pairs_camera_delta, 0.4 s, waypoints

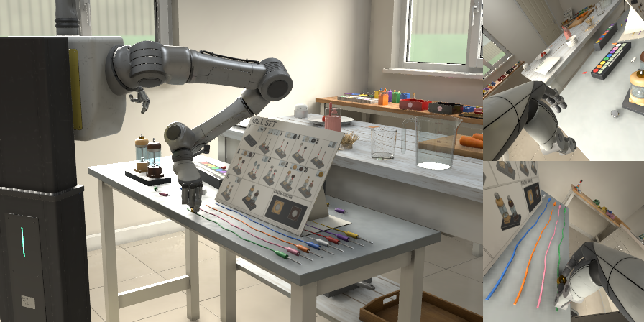R -142 146 1733, 0 98 21, 31 21 -93, 5, tips 17 36 122, 18 68 124, 7 47 75, -11 44 67. L -440 -205 2370, 1 98 19, -99 3 -15, 61, tips 12 -12 134, 25 -89 135, 7 -89 135, -11 -44 71. Base. Camera 529, 0 -98 -22

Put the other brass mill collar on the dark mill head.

R: position x=-4 y=-29 z=+5 rotation rx=+0.0 ry=+1.0 rz=+0.3 grip=-4 thumb thumb_x=+0 thumb_y=+2 thumb_z=-1 index index_x=+1 index_y=-3 index_z=-1 middle middle_x=+0 middle_y=+0 middle_z=+1 ring ring_x=+0 ring_y=+0 ring_z=+0 | L: position x=+0 y=+0 z=+0 thumb thumb_x=+0 thumb_y=+0 thumb_z=+0 middle middle_x=+0 middle_y=+0 middle_z=+0 ring ring_x=+0 ring_y=+0 ring_z=+0 | base forward=+0 left=+0 turn_left=+0.0
